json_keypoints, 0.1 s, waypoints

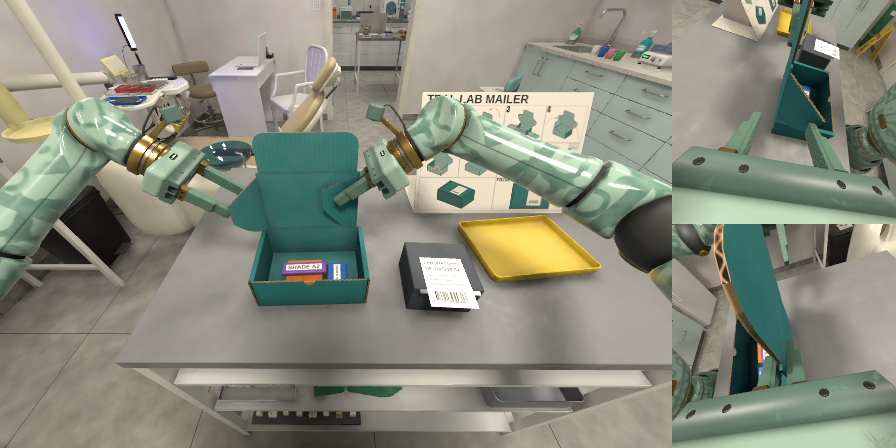R 565 -9 1010, -7 79 -62, 100 4 -6, 8. L 554 197 1013, 0 -79 -61, -100 -4 5, 63. Base. Head 0 43. Camera 185 1 1293, 73 0 -68, 0 -100 0
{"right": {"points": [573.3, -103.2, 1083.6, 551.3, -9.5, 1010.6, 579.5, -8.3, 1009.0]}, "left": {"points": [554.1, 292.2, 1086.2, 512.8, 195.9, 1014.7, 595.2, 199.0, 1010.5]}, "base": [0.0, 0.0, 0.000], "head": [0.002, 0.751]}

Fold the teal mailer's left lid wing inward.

{"right": {"points": [573.2, -103.3, 1084.4, 557.8, -9.6, 1010.4, 577.9, -9.3, 1009.2]}, "left": {"points": [545.6, 263.4, 1084.6, 502.7, 166.3, 1015.0, 585.3, 168.5, 1010.2]}, "base": [0.2, 0.1, 0.000], "head": [0.009, 0.752]}
